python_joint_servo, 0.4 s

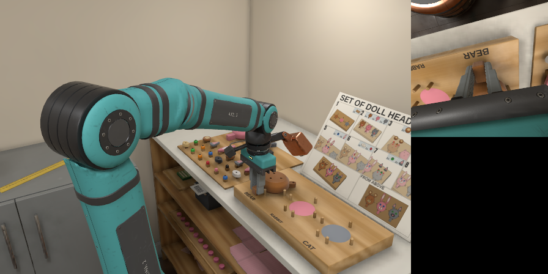R joints -35 -13 125 0 68 25, 422 252 61, 0 0 -100, -17 99 0, 21. Base. Camera -10 -617 666, 28 87 -41, 95 -32 -3
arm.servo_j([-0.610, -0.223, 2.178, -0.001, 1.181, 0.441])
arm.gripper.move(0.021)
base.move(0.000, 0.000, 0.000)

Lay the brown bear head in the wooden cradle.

arm.servo_j([-0.611, -0.222, 2.179, -0.001, 1.181, 0.441])
arm.gripper.move(0.036)
